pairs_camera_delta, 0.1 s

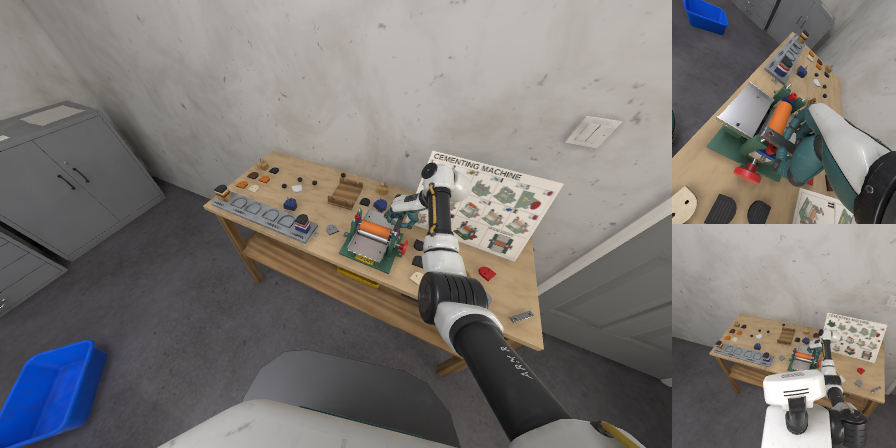R 210 5 761, 1 66 75, -90 -33 29, 6, tips 18 32 107, 18 60 108, 6 45 63, -10 43 56, -22 42 51. Base. Camera 727, 0 -66 -75

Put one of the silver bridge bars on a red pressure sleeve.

position x=+1 y=+1 z=+4 rotation rx=+1.0 ry=-0.3 rz=-1.0 grip=-6 thumb thumb_x=+1 thumb_y=+10 thumb_z=-5 index index_x=+2 index_y=-10 index_z=-6 middle middle_x=+0 middle_y=+0 middle_z=+0 ring ring_x=+0 ring_y=+0 ring_z=+0 little little_x=+0 little_y=+0 little_z=+0 | base forward=+0 left=+0 turn_left=+0.0
